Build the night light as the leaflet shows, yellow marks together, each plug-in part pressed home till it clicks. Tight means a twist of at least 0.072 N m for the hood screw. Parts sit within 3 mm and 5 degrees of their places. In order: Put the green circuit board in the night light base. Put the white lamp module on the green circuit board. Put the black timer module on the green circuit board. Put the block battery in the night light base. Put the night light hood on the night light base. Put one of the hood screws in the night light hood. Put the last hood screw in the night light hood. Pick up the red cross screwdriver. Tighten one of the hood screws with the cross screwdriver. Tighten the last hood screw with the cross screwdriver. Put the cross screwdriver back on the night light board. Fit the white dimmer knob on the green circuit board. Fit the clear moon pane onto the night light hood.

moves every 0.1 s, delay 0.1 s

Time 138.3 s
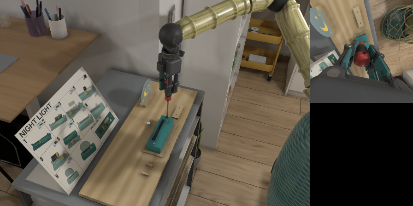C541 R510698497500600499547499412031e618627553

R500503499501557499500e505474478
R501503500500557499500
R500503500500558499500e505474474
R501503500500559499500
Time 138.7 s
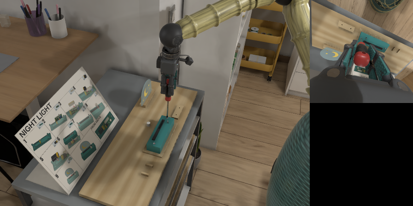C541 R511698497499600499465499406031e620616544

R501503500500560499500e503471466
R501503499500560499500
R501503500500557499500e500473461
R501503498501552499500e499478463
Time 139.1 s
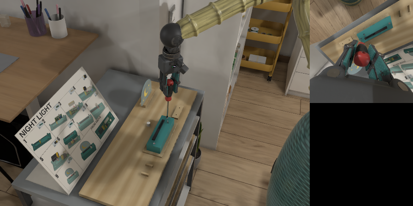C541 R511699497499600499405498468031e622604530

R501500499501532499500
R501496500501508499500
R501495501500484499500
R500496502499466499500
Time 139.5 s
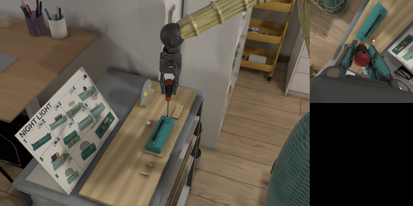C541 R511698497499600500400499501031e623598520

R499498501499453499500e497523535
R500499500500446500500e496528538
R499500500500442500500
R500500500500441500500e493528532
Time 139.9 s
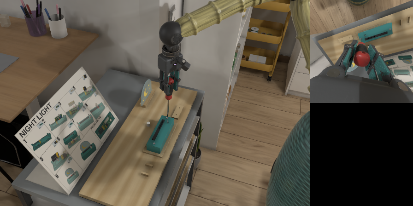C541 R511697497500600499425499434031e622607533

R499500498501442500500e492528529
R499501499501443500500
R498501500500443499500e492526521
R499500499500443499500e492526521
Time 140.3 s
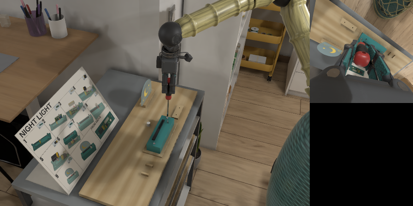C541 R511697497501600500503500400031e619619545

R500500500500444500500
R500500499500444500500e494523517
R500500498501444500500
R500500498501445500500e493523514
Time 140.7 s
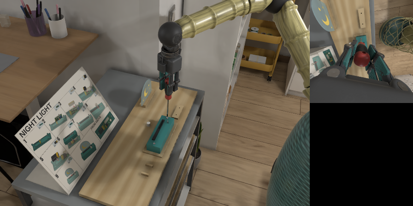C541 R511697497501600500577500436031e616629554

R501500499500446500500
R501500500500446500500e494522512
R501500498501446500500
R499500498501446499500e493520509
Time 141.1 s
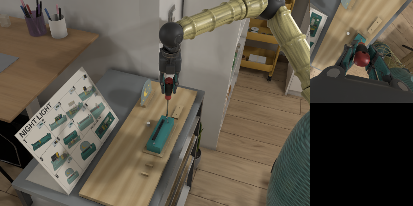C541 R511697497500600501599500513031e614639559

R499500498501446499500
R501501500500447500500e495521510
R502500500500447500500
R501500500500448500500e495519508
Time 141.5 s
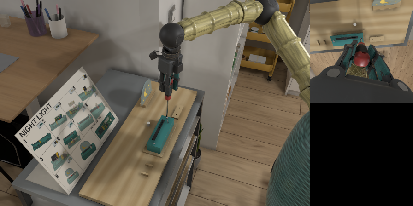C541 R511697496499600501560500580031e611647563

R499500498501452499500
R499501499501466499500e496513504
R500499500500485500500
hold
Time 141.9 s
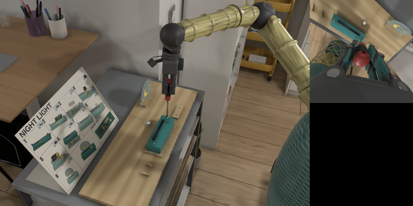C541 R511697496499600501504499600031e609653565

hold
R500500499
hold
hold
R500502500
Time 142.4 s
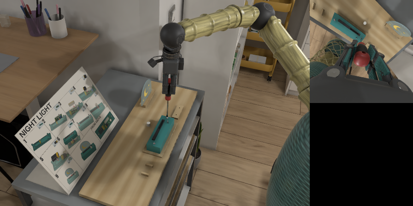C541 R511697496499600501504499600031e609654566

R500507499
R501507499500513500500
R500504499499533499500e502491497
R500503500498547499500e502489496
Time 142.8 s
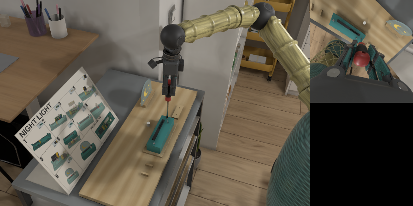C541 R511698496498600501511499599031e610653566

R499503500498553499500
R498503499499554499500e504484493
R498503500499554499500
R500503500499555500500e506483492
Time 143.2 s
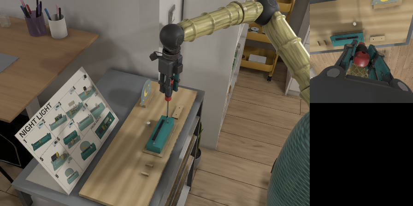C541 R511698496499600500575500566031e611647563

R499504500500555500500
R500503500500554500500e505481490
R500503500500554500500
R500504500500555500500e506479489
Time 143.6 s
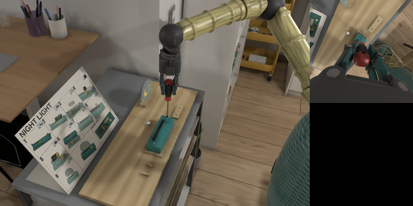C541 R511699496500600499600500491031e614639559

R500504500500555500500e504480488
R499504500500555499500e504479486
R499504500500555499500e505477483
R500504500500556499500e506476482
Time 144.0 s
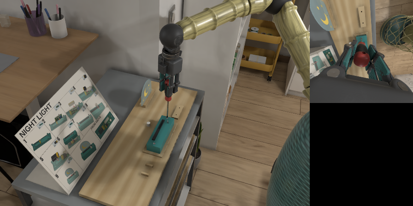C541 R511699497499600499562500421031e617630554

R502504500500557500500e506475480
R501504500500558499500e505474478
R501504499500558499500e503473475
R500504499500557499500e503473473
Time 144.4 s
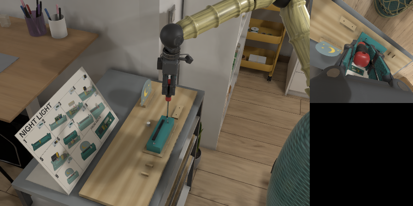C541 R511699497499600499482499402031e620619546

R500503500500557499500e503473470
R500503501499559499500
R500503500500558499500e501472463
R501503499501555499500
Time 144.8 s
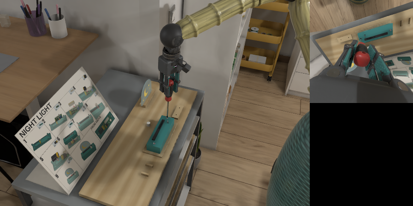C541 R511699497499600499414498450031e622607534

R501502499501543499500e499480468
R501498500501519499500
R501495501500494499500
R501494502499473499500
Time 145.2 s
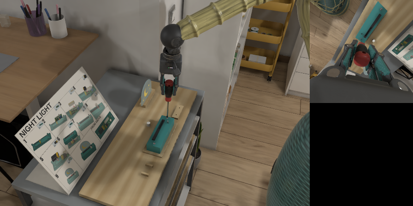C541 R511699496498600500400498505031e623600523

R500496501499458499500e497521531
R498500500500448499500e494527536
R499501501500443500500
R500500500500441500500e494529531
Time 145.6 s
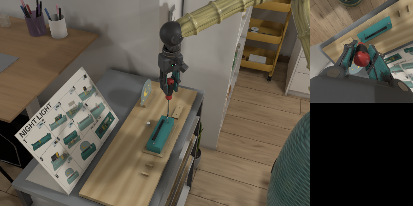C541 R511697497500600499413499450031e622607534

R500500498501441500500
R499501499501442500500e491527524
R498500499500443499500
R498500499500444499500e492526521
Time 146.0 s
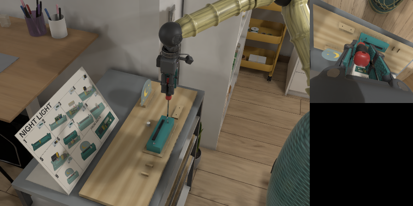C541 R511697497501600500484500401031e619619546

R500500500500444500500
R500501500500444500500e494525517
R500500498501444500500
R500500498501444500500e493523514
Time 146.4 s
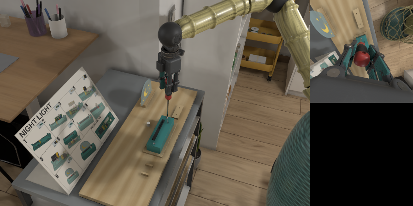C541 R511697497501600500563499422031e616630554

R500500499500445500500
R500501499500446499500e494522513
R501500500500447500500
R500500499500446500500e495520510
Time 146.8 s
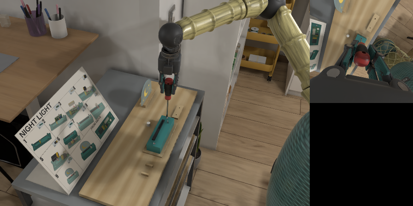C541 R511697496500600501600500494031e613639559

R501500498501446500500
R501501498501446500500e493520508
R501500500500446500500
R499500500500448499500e495519508
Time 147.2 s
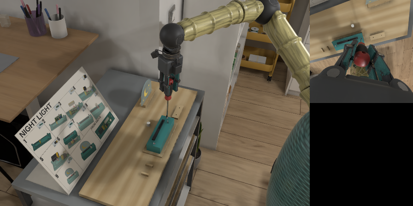C541 R511697496499600501573500568031e611647563

R501500499501451500500
R500500498501459500500e495515505
R500499500500478500500
R500500501
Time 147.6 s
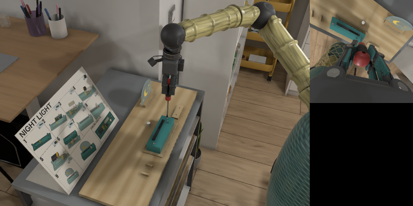C541 R511697496498600501510499600031e609654566

R500500500500499500500
hold
hold
hold
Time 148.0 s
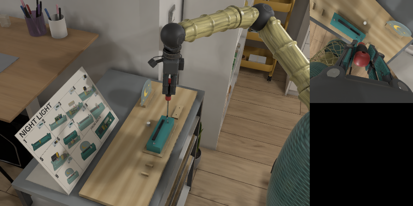C541 R511697496498600501504500600031e609655566

R500504499
R500507499500504500500
R499506499500521499500
R499506500499539499500e502490496
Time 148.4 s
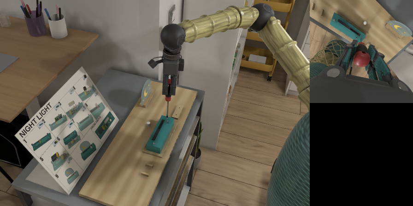C541 R511698496498600501506499600031e609655566

R499506500499549499500e503489496
R499506501498553499500e505487495
R500506499499554500500e505485494
R500506499500555500500e505484493
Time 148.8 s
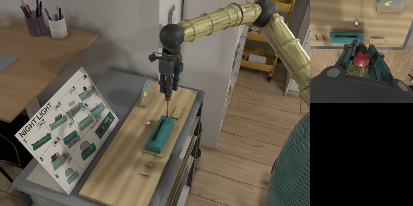C541 R511698496499600500567500575031e611649564

R500506500499555500500e505482492
R499505500499555500500e506482492
R499504501499554500500e505482491
R498505500500554499500e504481489
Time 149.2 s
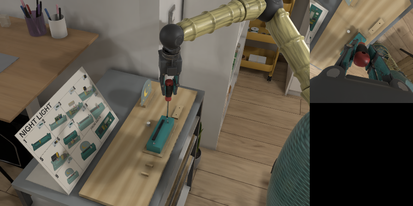C541 R511699496499600500600501502031e613641561

R498505500500555499500e505480489
R501505501500555500500e506479488
R501505501500555500500e507478487
R500504501500555499500e505477484
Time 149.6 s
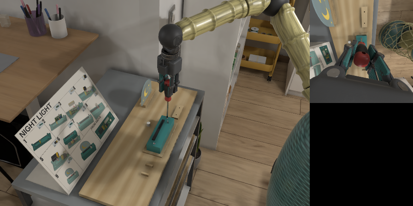C541 R510699496500600499571500429031e616633556

R500504500500556499500e504476482
R501504500500557499500e505475480
R501504500500557499500e505474478
R501504500500557499500e504474475
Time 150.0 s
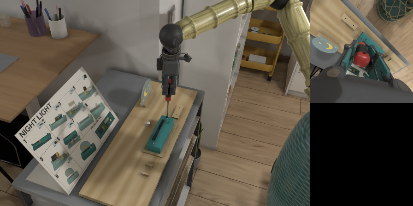C541 R511699497499600499495499400031e619622549

R501504499500557499500e503473473
R502504499500558499500e502473470
R500504499500559498500e501472466
R500504499500557498500e499474464
